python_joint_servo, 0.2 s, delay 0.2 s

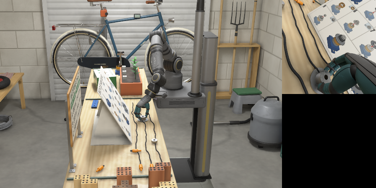R joints -42 36 36 103 -78 45 101, 283 447 22, 0 0 -100, 91 42 0, 27, tips 13 18 105, 20 59 106, 6 58 105. Torso joints 522. Base. Camera 387 2122 766, -5 -94 -34, -100 6 0
arm.servo_j([-0.728, 0.632, 0.627, 1.796, -1.360, 0.783, 1.761])
arm.gripper.move(0.027)
arm.move_thumb(0.013, 0.018, 0.105)
arm.move_index(0.020, 0.059, 0.106)
arm.move_middle(0.006, 0.058, 0.105)
torso.move(0.522)
base.move(0.000, 0.000, 0.000)

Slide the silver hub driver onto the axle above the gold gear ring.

arm.servo_j([-0.728, 0.631, 0.628, 1.797, -1.358, 0.784, 1.761])
arm.gripper.move(0.008)
arm.move_thumb(0.015, 0.040, 0.098)
arm.move_index(0.018, 0.047, 0.102)
arm.move_middle(0.005, 0.050, 0.102)
